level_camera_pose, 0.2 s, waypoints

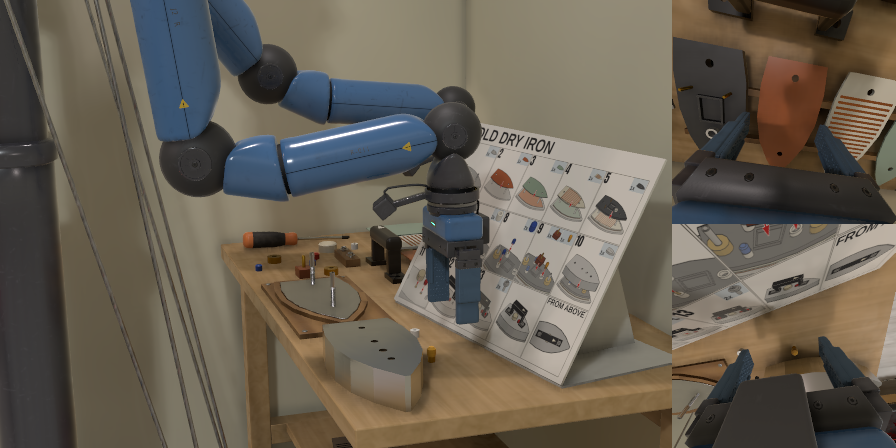R 140 423 1399, 0 100 0, 26 0 -97, 94. L 191 453 1890, 0 100 0, -26 0 97, 91. Base. Camera 1296, -1 22 98, 100 3 0
R535606600500600500526500403094 L548613723500600500474500597091 B500500500

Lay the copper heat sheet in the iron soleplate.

L548616723500600500474500596091
